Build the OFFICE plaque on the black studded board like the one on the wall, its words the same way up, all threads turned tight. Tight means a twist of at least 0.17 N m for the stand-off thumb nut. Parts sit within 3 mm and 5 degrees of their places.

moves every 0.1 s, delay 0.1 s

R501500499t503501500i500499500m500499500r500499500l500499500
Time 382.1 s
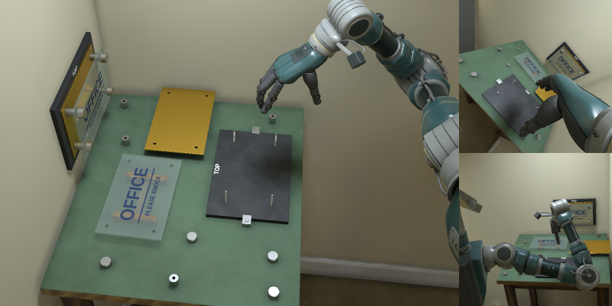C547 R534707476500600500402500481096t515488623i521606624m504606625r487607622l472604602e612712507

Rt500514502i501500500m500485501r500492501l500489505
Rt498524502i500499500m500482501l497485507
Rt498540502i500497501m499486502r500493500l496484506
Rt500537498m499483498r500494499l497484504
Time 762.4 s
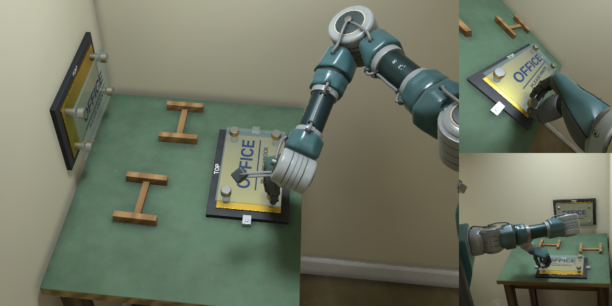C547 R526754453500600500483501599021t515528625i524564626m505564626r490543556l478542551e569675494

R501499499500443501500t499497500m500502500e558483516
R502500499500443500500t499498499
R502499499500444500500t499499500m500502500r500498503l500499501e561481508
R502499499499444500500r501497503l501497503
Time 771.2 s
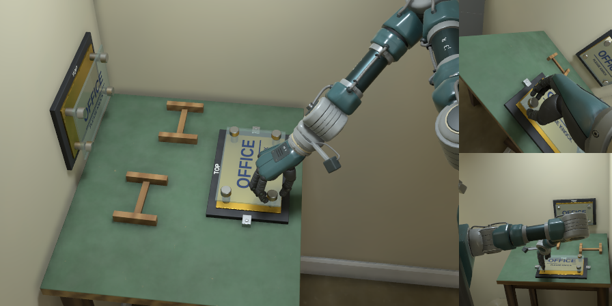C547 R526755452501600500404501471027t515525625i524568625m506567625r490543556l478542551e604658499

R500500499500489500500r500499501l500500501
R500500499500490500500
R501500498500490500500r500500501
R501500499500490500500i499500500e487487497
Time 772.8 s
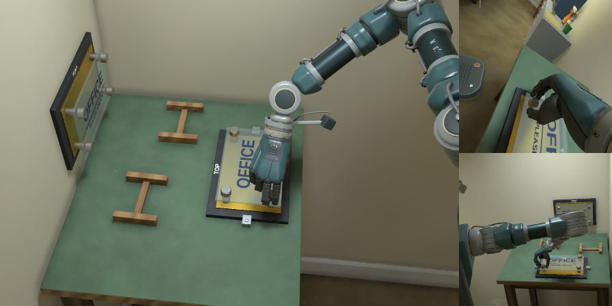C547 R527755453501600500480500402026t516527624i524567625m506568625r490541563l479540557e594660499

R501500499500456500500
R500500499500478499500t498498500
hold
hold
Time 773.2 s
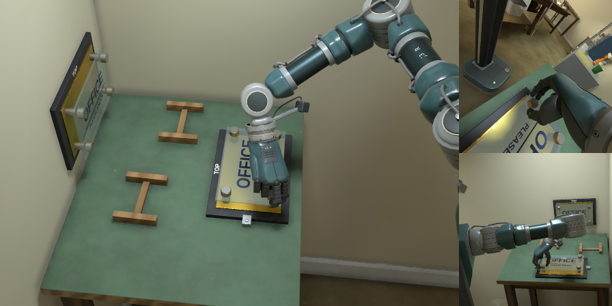C547 R527755453501600499529499404027t515526624i524567625m506568625r490541563l479540557e584667498

hold
hold
R500500498t500503500i500497500m500496500r500500503l500499503
R499500497500501500500t501505500i500496500m500495500
R499500497500502501500i500496500m500495500
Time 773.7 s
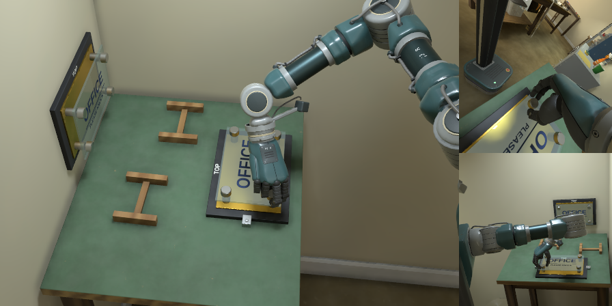C547 R527755453501600500529499404024t514527624i524566625m506566625r490540565l478539558e583668498

R500500498500503500500t501502500i500495500m500495500
R501500498500504500500t500499500i500498500m500494500
R501500499500508500500t501507498i499498499m500497498
R501500499501527500500t502522493i498492497m500492496r500500497l501501498
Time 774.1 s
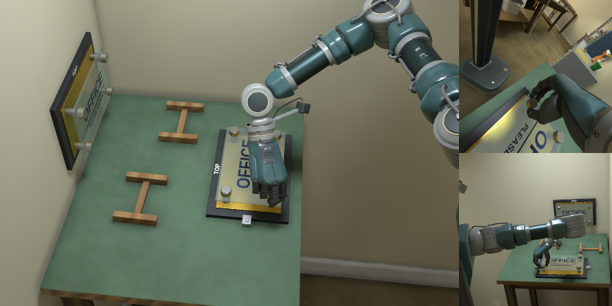C547 R526755452501600500524500403020t515526625i524562625m506561626r490541566l478539559e584668498

R501501500500547500500t504535486i498486495m499487493
R502500499500558500500t505536484i497483494m499485493r500500497l501501497
R502500499500557501500r500500497
R501500498500543501500t507534485i497483494m500484492r500500497l500500498
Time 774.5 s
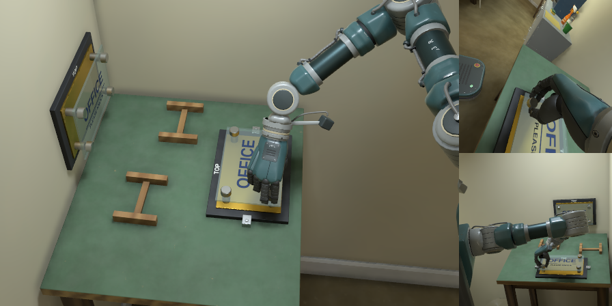C547 R526755453502600500461501408015t513531624i524562625m506561625r490541563l479540557e593660499

R501500498500525501500t508534485r500500497l500500498
R501500498500514500500i497483493r500500497l500500498
R502500498500510500500
R502500498500510500500t509535484r500501497l500501498
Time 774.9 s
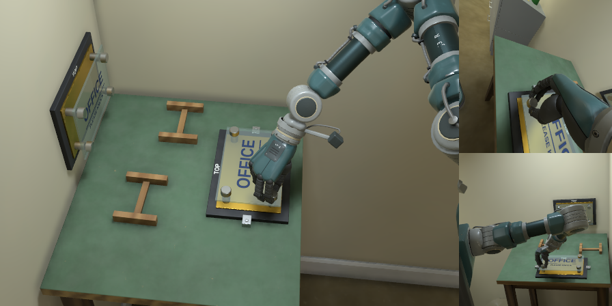C547 R526755453501600499431500427015t512531624i525561625m507561625r490540560l479540554e597653498

R502500498500510500500
R501500498500510500500
R501500500501510500500t509535484i496483493r499501498l500501498
R501500498501510500500e485482494
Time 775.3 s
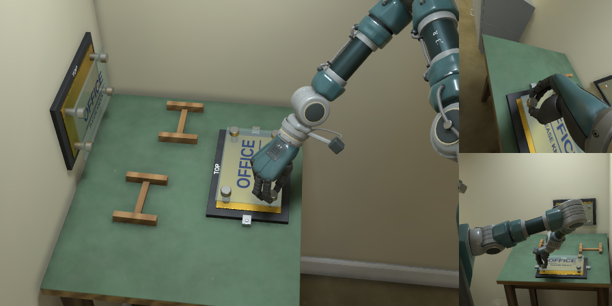C547 R526755453501600499422500438015t513531624i525562625m508561625r490541557l478541552e595649497

R503500496500509499500
R503500496499509499500
R503500497499511500500t509534485r500501500
R503500497500513500500e520521506
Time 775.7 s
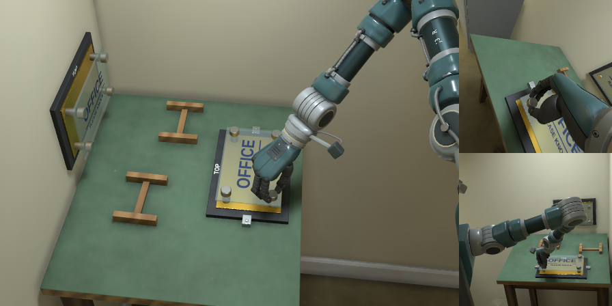C547 R526755453501600499415500448016t514531624i524562625m508562625r490542556l478542551e595647497

R503501497500518499500i497481493m497482491
R503501497500523499500e517521504
R503501498500527499500
R503501498500527499500
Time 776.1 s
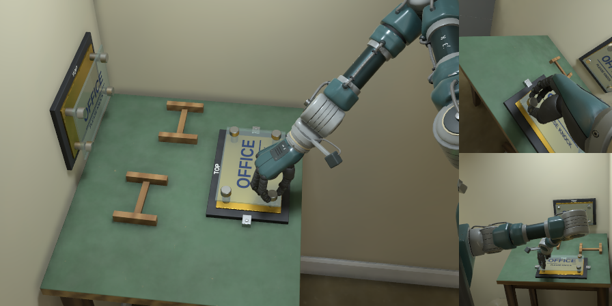C547 R526755453501600498404500472014t516532624i525562625m504560625r490543556l478542551e603656499

R502501498501533499500i495480492m502485493
R501501498501545500500
R500500499501556500500
R499500498500562500500
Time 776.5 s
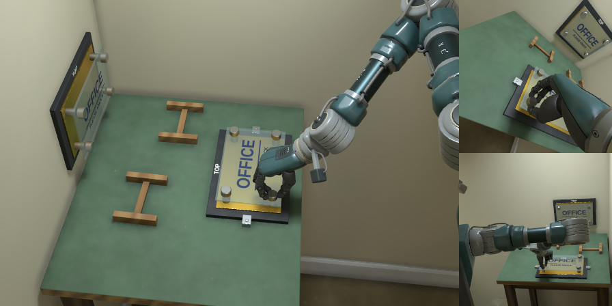C547 R527754453500600498403500525014t517532624i526563625m505559625r490543556l478542551e603664500

R498500498500560499500
R498500498501553499500
R498500498501546499500
R499500498500542499500
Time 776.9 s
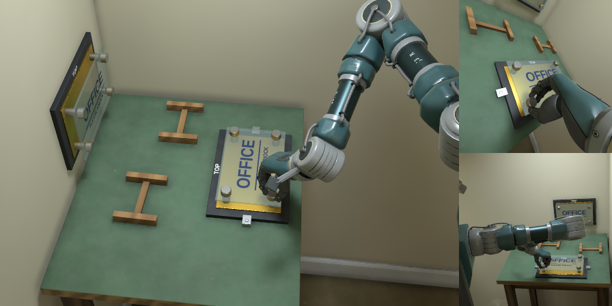C547 R527754453499600499449501586014t513532624i526562625m506560625r490543556l478542551e581671497

R499501498500542499500
R500501498500542499500
R501501498500536499500t515533485m499482491
R501501498500521499500t518533485e487499494
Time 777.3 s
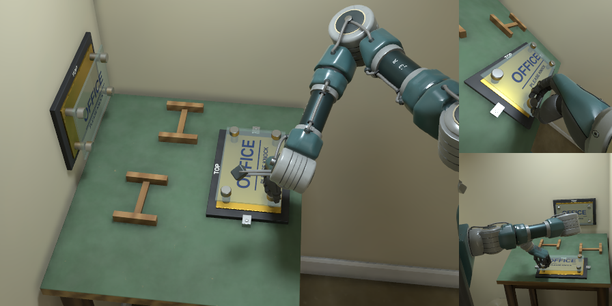C547 R526754453499600499504501600013t507533623i526560625m507561625r490543556l478542551e566675492

hold
R501500498t520533484
hold
Rt514521493i496488496m498489495
R500500499500498499500t502504499i499498499m500498499
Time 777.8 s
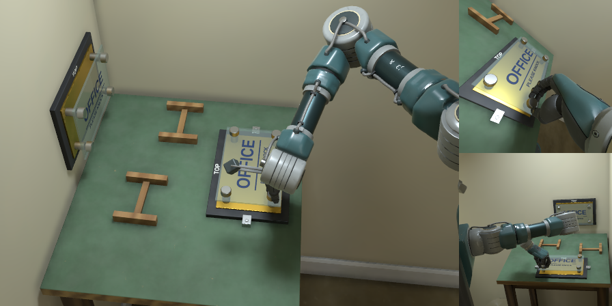C547 R526754453499600500515500599013t508533623i526561625m508561625r490543556l478542551e563674491

R500500499500488499500t499499500i500501500m500501500
R500500499500470500500t500499500m501502500
R500500499500454500500t501498500i500502500m500502500
R500500499500446500500t501498500i500502500m500502500
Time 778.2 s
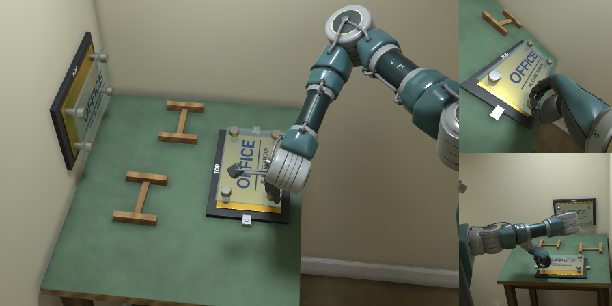C547 R526754453500600500504500600016t506531623i526562625m507563625r490543556l478542551e566674492

R500500499500444500500t503495500i500505500m500505500r500499502l500499502
R501500499500444500500t506496500i499506500m499505500r500499504l500499503
R502500499501452500500t506498501i499506501m499505501r500497505l501498506e554487512
R502499499501472501500t505500501i498505501r500499506l500499504
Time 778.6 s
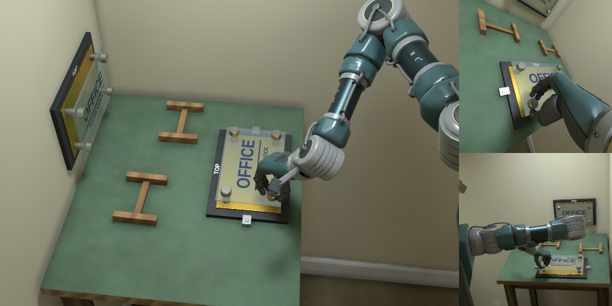C547 R526754453500600499429501570025t510526623i525566625m507567625r490542558l478541553e585670498

Ri499502501m499501501r500500504l500500503
Ri499499500m500498500r500501503l500500502
Ri500497499r500500502
Rr500500502
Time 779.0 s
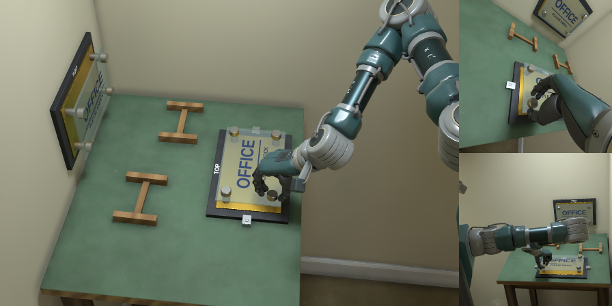C547 R526754453500600500414500550029t514526624i524570626m506569626r490541564l478540557e593668499

R501500500i500498500l501500501
R501501500r500500501
hold
R501501500l500499501
Rt501500500
hold
Rt500501500i500498500m500498500
R501501500500501499500t500505500i500495500m500495500
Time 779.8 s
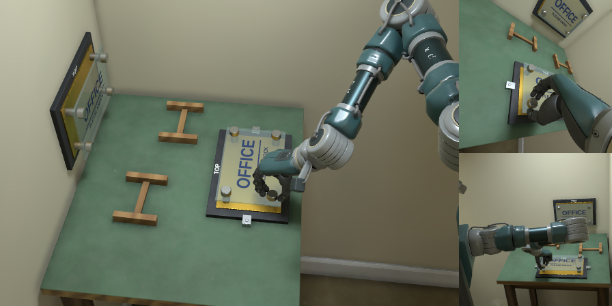C547 R526754453500600499414500551026t515526624i523567625m507567625r490541566l478539560e593668499

R501501500500502499500i500495500m500495500
R500501499500503500500t500505500i500494500m500495500
R501501499500504500500t500499500i500496500m500494500
R501502499500504500500t501511497i499495498m500495498l501500499
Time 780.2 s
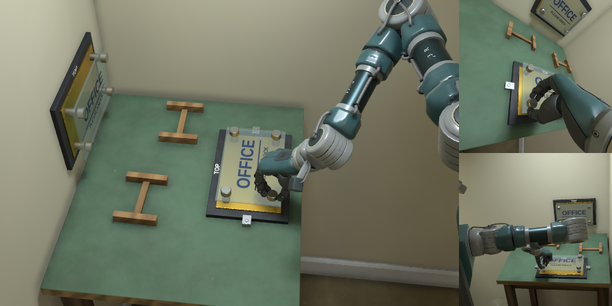C547 R526754453500600499415500553020t515528625i524563626m507563626r490541566l478539560e593668499

R501502499500505500500t503525492i498489496m499490495r500500497l501500498
R502502498500513499500t505537484i497484493m499485492l501500497
R501501499500525499500t505536484i497483493m499484492r500500497
R501501500500535500500t506536484i497481493m499483491r500500497l501500497
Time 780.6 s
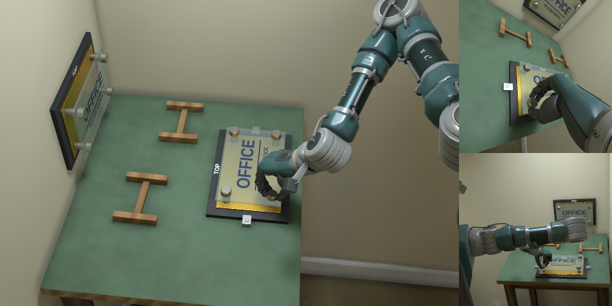C547 R526754453500600499423501564016t513531624i524562625m507562625r490540563l479539557e590669499

R501501500500540500500t508535484i497482493r500500497
R501501500501542500500t510535484m498482491l500500498
R502501499501542499500t513535484r500500497l500500498
R502500499500542499500t516535484l500500498e467503487
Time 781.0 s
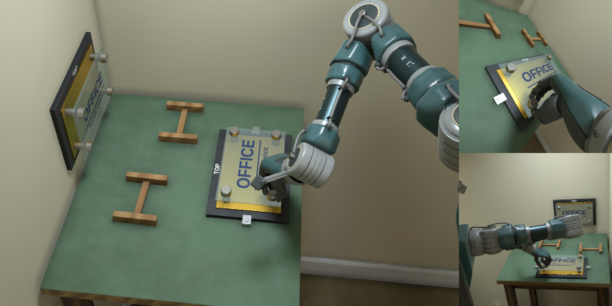C547 R525755453499600499467500594013t506532623i525559625m506561625r490540560l479539554e574673496

R503500499500541499500t519535484r500501497l500501498
R503500499500530500500t521534484
hold
Rt523533485i495483493r500501499l500501499
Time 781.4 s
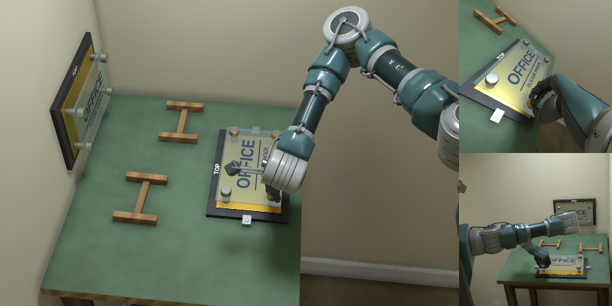C547 R526755454499600500513500599010t504534622i525559625m505559624r490541557l479540552e563674491

hold
Rt521529488i496485494m500487494
Rt509513497i499493498m500496499
R497500498499501500500t497500499i501499499m500504501r500499500l500499501
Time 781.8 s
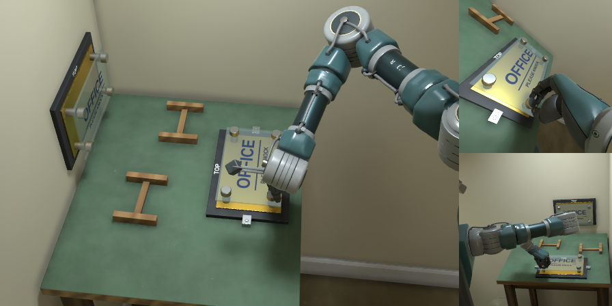C547 R527754454500600500514500599009t507534623i524560625m505555623r490542557l478541551e563674491

R497500499t497499499i501500499m500506501
Rt498498499i501500499m500506501
Rt500498500i500501500m500504501
Rt501495500i500504500m500505500r500500501
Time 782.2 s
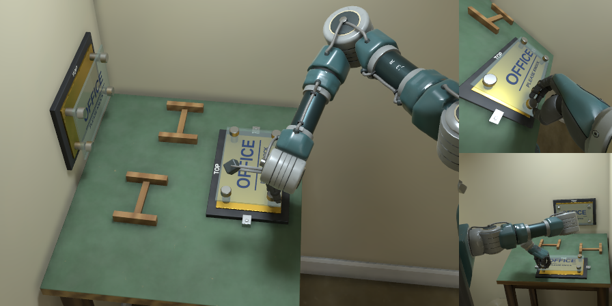C547 R526755454500600500515500599015t503532622i526562624m505561624r490541557l478540552e563674491

Rt507489502i500511501m500510501r500500504l500500503
Rt509487502i499516501m501513501r500499504l501499503
Rt508491502i498516501m501509501r500500506
Rt505496501i498513500m501505500l500500502
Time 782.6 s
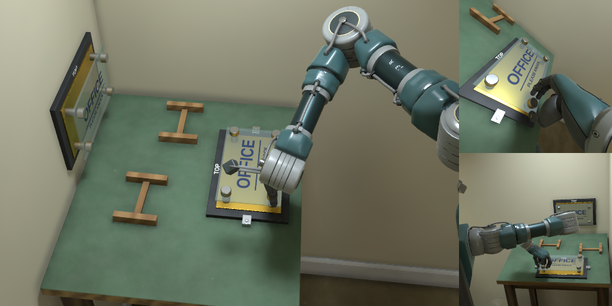C547 R526754453500600500514500599037t511520624i525573625m506572625r491540561l478539555e563674491

Rm500503500r499501503l500500502
Rt502500500i499504500r499500502
Ri499501500r500500502l500500502
R501499499i500499500
R497491500500497500500i500497500r500500501l501500502
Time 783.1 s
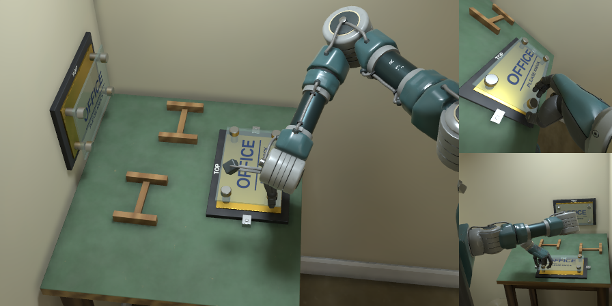C547 R526754453500600500514500599046t515518624i523583625m506575625r490540565l478539557e563674491

R491481501500491501500i501496500
R484481501500477501500i501494500m500499500
R480489501500462500500
R480496501500452500500
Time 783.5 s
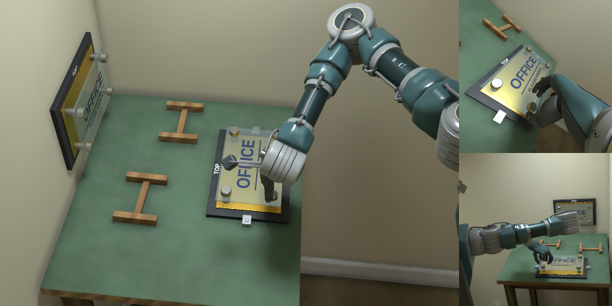C547 R522749454499600499500501600044t515519624i523578625m506576625r490540566l479539559e566673492

R482497502501449501500
R484498501501449501500
R484498501500449501500
R484499500500449500500e542493509
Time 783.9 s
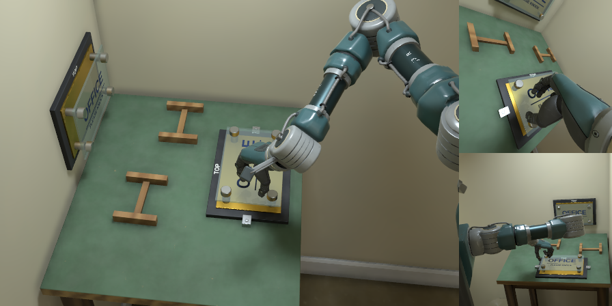C547 R514748455500600500436500577042t515519624i524576625m506575625r490540566l479539559e579671497

R484499500500449500500e536495506
R483499500500452501500e525496505
R483499501499456501500
R483500501499461501500
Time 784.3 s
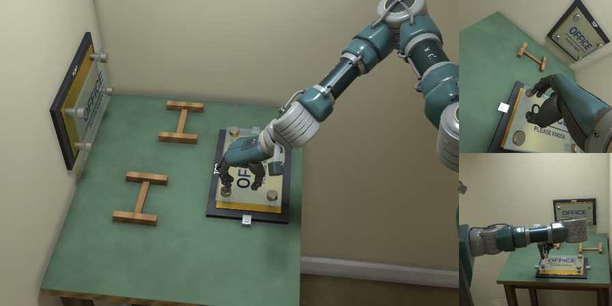C547 R507748455501600501402501518042t515519624i524576625m506575625r490540566l479539559e592669499

R482503501499469501500
R483504500500479501500
R490503500500490501500
hold
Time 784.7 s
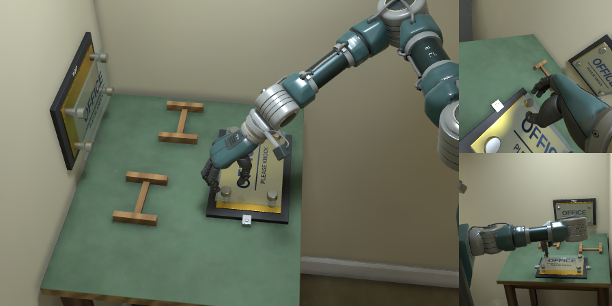C547 R500749456501600500404501473042t515519624i524576625m506575625r490540566l479539559e590668499

hold
Re499497499
hold
hold
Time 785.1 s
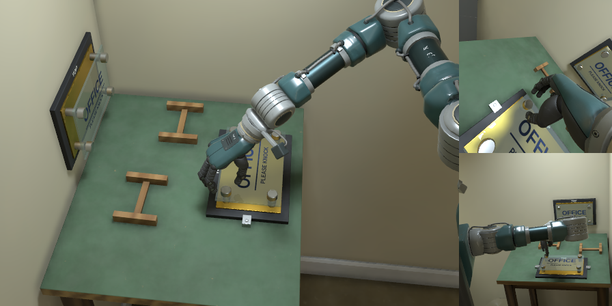C547 R499750456500600500404500471042t515519624i524576625m506575625r490540566l479539559e589668499

R501506498t500504500i500496500m500496500
R502511498
R502512498t500504500i500496500m500496500
R502509498t500504500i500496500m500496500
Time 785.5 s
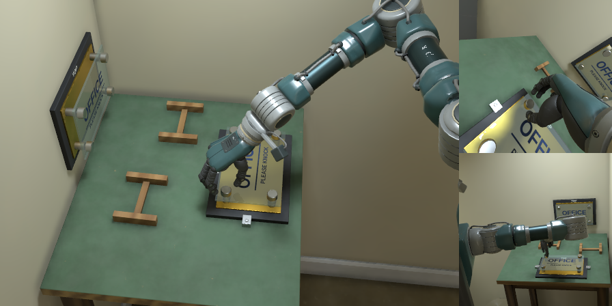C547 R499752456500600500404500471036t515521624i524573625m506572625r490540566l479539559e588667499

R501506499500500500500t500504500i500496500m500496500
R501503499t500504500i500496500m500496500
R501501499500501500500t500504500i500496500m500496500
R501501499500503500500t500505500i500496500m500496500
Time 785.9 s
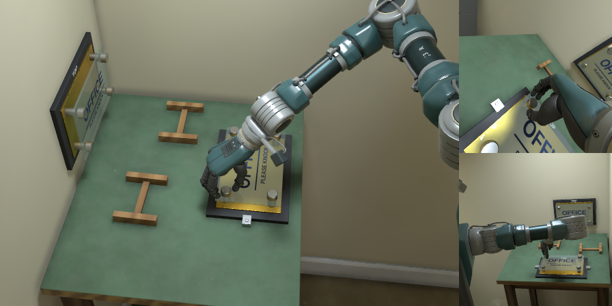C547 R499755456501600500404500471029t515524624i524569625m506568625r490540566l479539559e587668499

R501501499500504500500t500505500i500496500m500496500
R501501499500506500500t500506500i500496500m500496500
R501501499500515500500t500506500i500496500m500495500
R501501499500525500500t501504500i500501500m500501500
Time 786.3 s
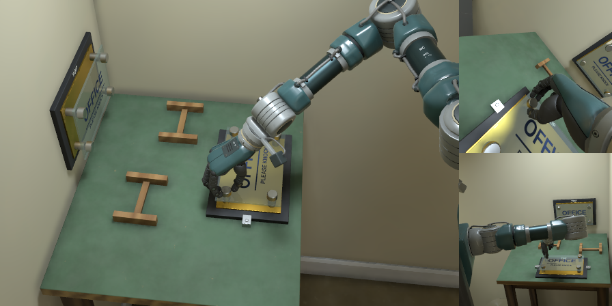C547 R500755456501600500403501476021t514528625i524564625m506563625r490540566l479539559e587668499

R501501499500534500500t503514496i499494498m500494497r500500499l500500499
R501501499500539501500t506527490i498487496m500488494r500500497l500500498
R500500499501541501500t508536484i497481493m499483492l501500497
R500500500501542501500t508534484r500500497
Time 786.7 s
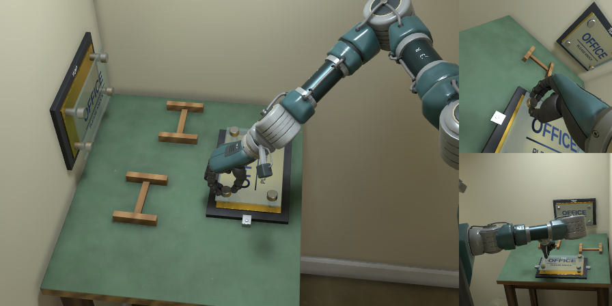C547 R500755456501600499402501518016t512531624i524563625m506562625r490540565l479539558e583669498

R500500500501543500500t511534484i496482493m499482492r500500497l501501498
R501500500500543500500t514534484i496482493r500500497l500500498
R500499499500534500500t516533485m500485493r500500497l500500498
R501499498501518500500t519532485r500500497l500500498
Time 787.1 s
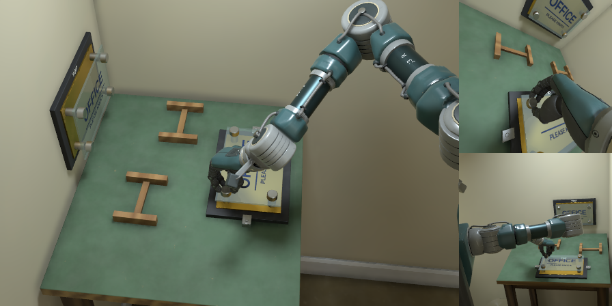C547 R500755456500600499428500569010t505535622i525561625m506559624r490540562l479540555e571673495

hold
Rt520531485i495482492r500501497l500501498
hold
Rt512516495i497490497m499494497r500500499
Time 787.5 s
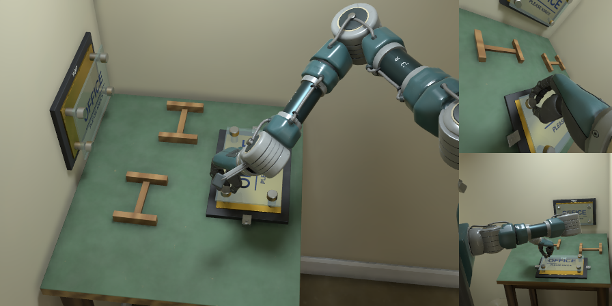C547 R500755457500600500440499580008t505536622i525560625m507557624r490540559l479540553e568674493

Rt499500500i501500500m500501501r500499501l500499501
Rt498498500i502500500m500504501
Rt499498500i501501500m501505501r500500501
R498499497499500500500t500498500i501501500
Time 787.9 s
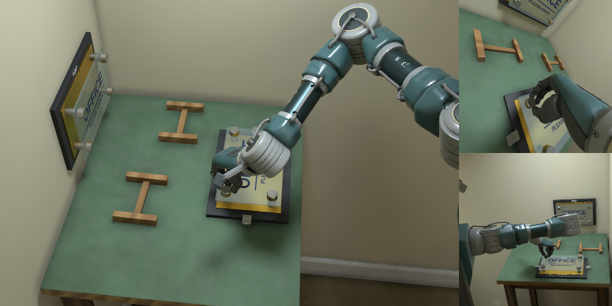C547 R500755457500600501440499580010t505535622i525562625m506556623r490540558l478539553e567674493

R499499497t501498500i501502500m500504501
Rt505490501i500509500m500510501r500500502l501500502
Rt510483502i499517500m500518501r500500504
Rt512476501i500524499m500522500r500499504l500501504
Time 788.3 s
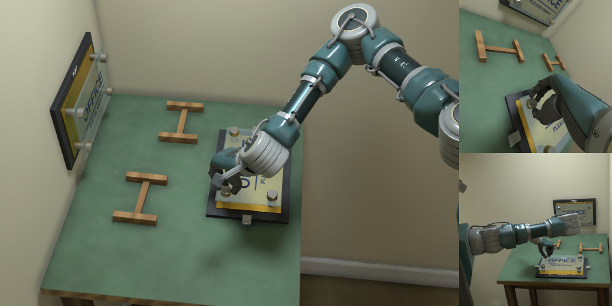C547 R500755456500600500440500580019t505530622i526565625m507563624r490540559l479539553e567674493

Rt507482500i498521499m500518500r500500502l500500503
Rt502491500i499508500m499509500r500500502l500500504
Ri499499501r500500502
hold
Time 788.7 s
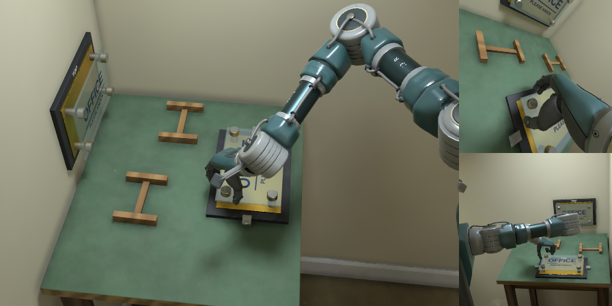C547 R499755456500600500440500580065t515508624i524590624m507585625r491540563l479539558e567674493

Rr500500502
Ri500499500
hold
R503492499
R505479500
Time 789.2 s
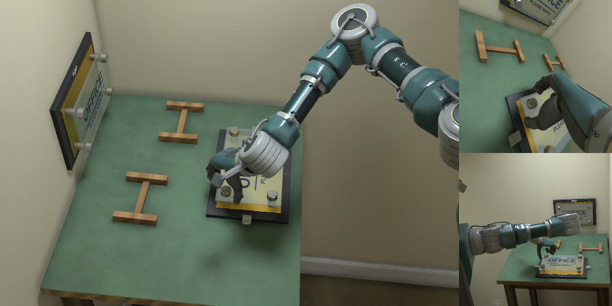C547 R500754456500600500440500580063t515508624i524586625m506586625r491540566l479539559e567674493

R510464497
R518453491
R523449486
R525450484
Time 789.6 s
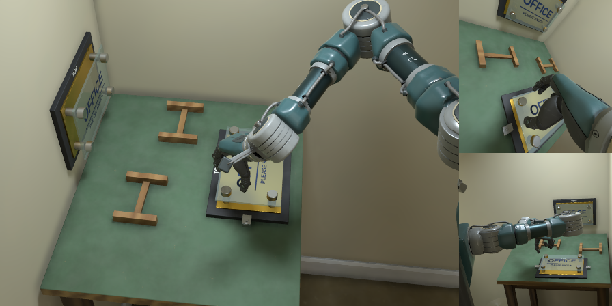C547 R504739454500600500440500580063t515508624i524586625m506586625r491540566l479539559e572671495

R522458486501499500500
R517468490
R511480493
R506491496
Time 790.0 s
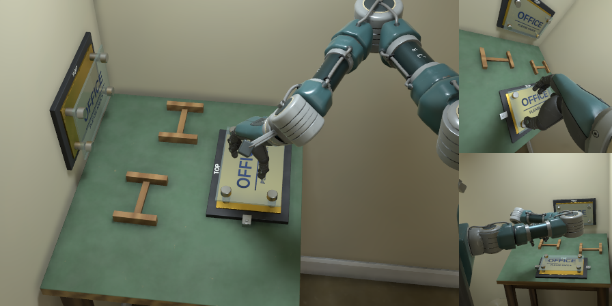C547 R512724450499600501439499580063t515508624i524586625m506586625r491540566l479539559e576669496

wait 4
R501499499
hold
hold
R501499498
hold
